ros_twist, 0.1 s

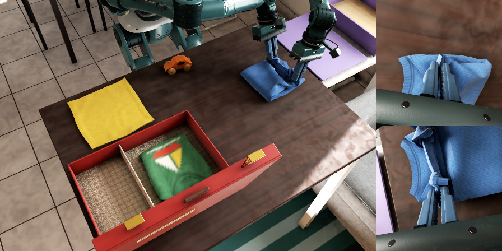R 436 182 53, 44 0 -90, -6 -100 -3, 8. L 560 183 52, 11 -28 -95, -5 -96 27, 6. Base. Camera 1060 -591 924, -49 32 -81, 55 83 0

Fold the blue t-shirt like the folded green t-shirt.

right_twist: {linear: {x: -0.005, y: -0.001, z: -0.002}, angular: {x: 0.00, y: 0.00, z: 0.00}}
right_gripper: {position: 0.022}
left_twist: {linear: {x: 0.000, y: 0.000, z: 0.000}, angular: {x: 0.00, y: 0.00, z: 0.00}}
left_gripper: {position: 0.022}
cmd_vel: {linear: {x: 0.000, y: 0.000}, angular: {z: 0.00}}
